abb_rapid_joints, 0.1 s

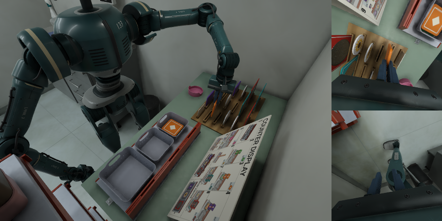R joints 17 51 -104 66 -28 12 -139, 114 -315 565, -7 41 -91, -100 2 8, 30. L joints 97 51 -113 93 -84 72 -35, 483 282 973, -3 -4 -100, -96 -27 4, 5. Torso joints 479. Base. Camera 715 -307 1509, -50 50 -71, 73 68 -3
T_ROB_R: MoveAbsJ [16.6,50.5,-103.7,66.1,-28.2,11.8,-138.9], vmax, fine, tool0;
T_ROB_R: g_MoveTo 29.6;
T_ROB_L: MoveAbsJ [96.7,51.5,-112.8,92.9,-83.6,71.9,-35.3], vmax, fine, tool0;
T_ROB_L: g_MoveTo 4.8;
Set_torso [479.0];
Set_base [0.0,0.0,0.0];

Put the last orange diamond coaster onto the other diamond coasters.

T_ROB_R: MoveAbsJ [16.6,50.5,-103.8,66.2,-28.2,11.8,-138.8], vmax, fine, tool0;
T_ROB_L: MoveAbsJ [97.0,52.0,-111.7,96.4,-81.6,71.9,-23.9], vmax, fine, tool0;
T_ROB_L: g_MoveTo 0.0;
